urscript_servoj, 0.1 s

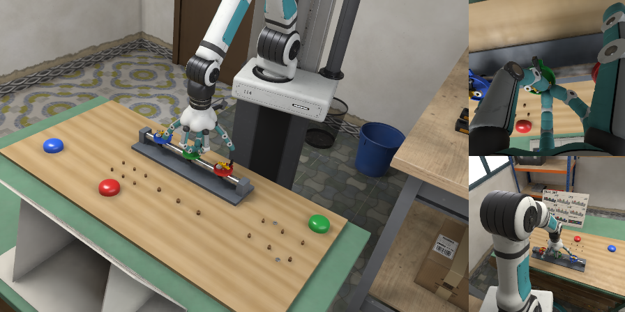R joints 15 15 127 0 37 -29, 454 -104 89, 0 0 -100, 97 23 0, 7, tips 0 -10 132, 100 -33 139, 8 10 133, -7 10 133, -100 -33 139. Torso joints 602. Base. Camera 1396 268 812, -78 -21 -58, -34 93 12
servoj([0.2592, 0.2668, 2.2239, 0.0024, 0.6492, -0.4982])
rq_move(244)
set_thumb([0.000, -0.010, 0.132])
set_index([0.100, -0.033, 0.139])
set_middle([0.008, 0.010, 0.133])
set_ring([-0.007, 0.010, 0.133])
set_little([-0.100, -0.033, 0.139])
set_torso([0.602])
set_base([0.000, 0.000, 0.0000])

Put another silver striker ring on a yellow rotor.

servoj([0.2609, 0.2704, 2.2207, 0.0023, 0.6492, -0.4998])
rq_move(255)
set_thumb([0.000, -0.007, 0.130])
set_index([0.098, -0.032, 0.140])
set_middle([0.006, 0.008, 0.131])
set_ring([-0.005, 0.008, 0.131])
set_little([-0.098, -0.032, 0.140])
set_base([0.000, 0.000, -0.0001])
